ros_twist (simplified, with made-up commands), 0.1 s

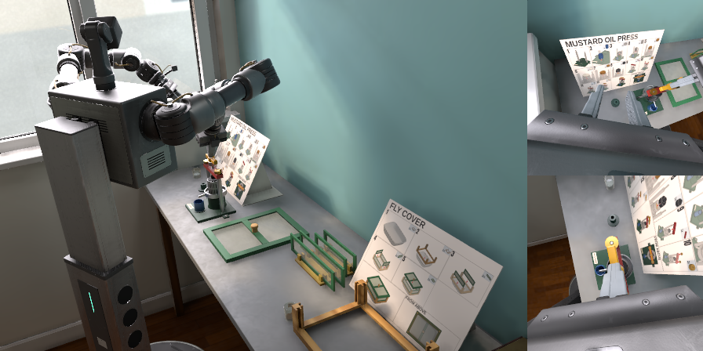R 488 18 244, 21 37 -90, 88 -48 1, 0. L 614 250 389, 38 -55 -74, -82 -57 0, 40. Base. Camera -925 -1329 1002, 72 56 -41, 58 -81 -7

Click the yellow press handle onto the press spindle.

right_twist: {linear: {x: 0.000, y: 0.000, z: 0.000}, angular: {x: 0.00, y: 0.00, z: 0.00}}
right_gripper: {position: 0.000}
left_twist: {linear: {x: 0.000, y: 0.000, z: 0.000}, angular: {x: 0.00, y: 0.00, z: 0.00}}
left_gripper: {position: 0.040}
cmd_vel: {linear: {x: 0.000, y: 0.000}, angular: {z: 0.00}}
